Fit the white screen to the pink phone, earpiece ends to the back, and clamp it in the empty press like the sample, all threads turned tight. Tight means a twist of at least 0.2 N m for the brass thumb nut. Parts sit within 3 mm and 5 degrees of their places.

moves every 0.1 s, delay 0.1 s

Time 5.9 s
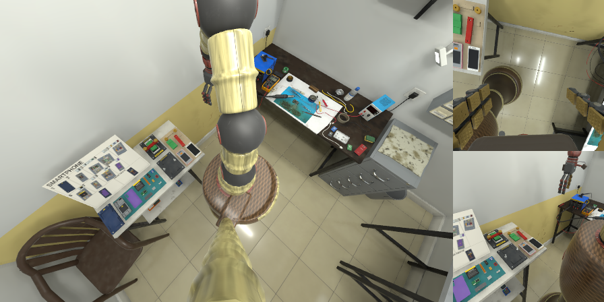C569 R483678409500600501550500587132e500538333

R500498498
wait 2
R501498499e500505499
Re501508496
Re501510495
Re501509494
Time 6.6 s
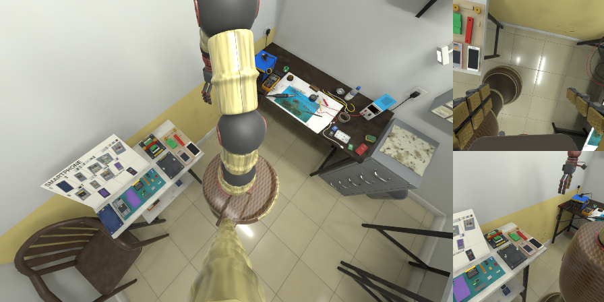C569 R483675409500600501550500587132e500537331

Re501511493
Re501513493
Re501514493
R500497499e501514493
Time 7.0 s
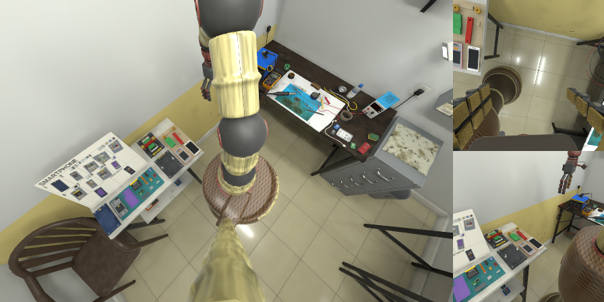C569 R483668409500600501550500587132e501535328

Re501514493
Re501514494
Re501514494
Re501514494
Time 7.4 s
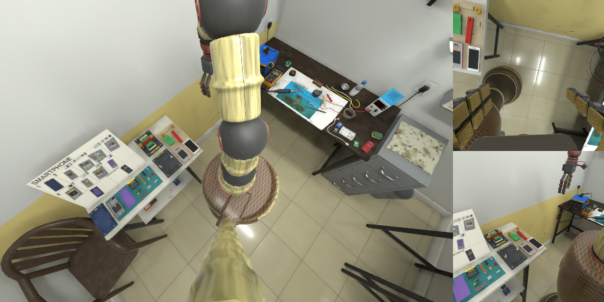C569 R483660409500600501550500587132e502532324

Re501514495
Re501514495
Re501514496
R501499499e501514496
